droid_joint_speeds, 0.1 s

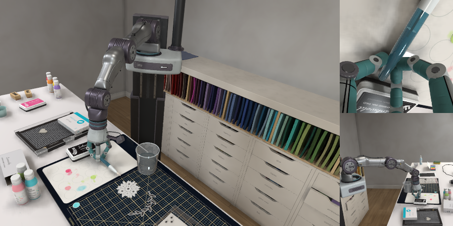R joints 13 89 38 45 32, 571 -117 21, 13 -3 -99, 69 -71 11, 7, tips 0 -18 122, 6 4 118, -6 3 118. Torso joints 852. Camera 1231 112 597, -87 2 -49, -2 100 8

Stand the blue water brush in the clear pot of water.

[-0.01, -0.51, 0.60, -0.09, 0.01, 1.00, 0.000, 0.000, 0.000, 0.000, 0.000, 0.000, 0.000, 0.000, 0.000, 0.000]
